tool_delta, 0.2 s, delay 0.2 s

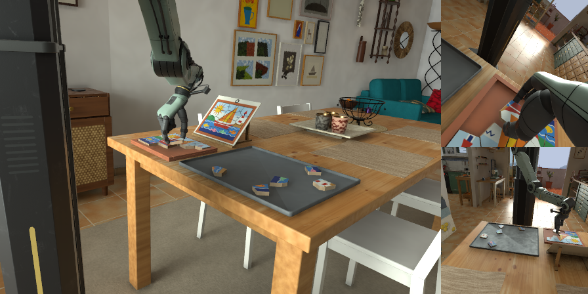R -159 314 1213, 11 99 9, -74 15 -65, 32, tips 19 21 149, 19 91 150, 8 54 76, -13 52 68. Base. Camera 371, 1 27 96, 100 -5 0

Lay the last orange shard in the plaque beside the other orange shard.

R499498500500500500485t501511498i501489498m500499501r500500500 B500500500
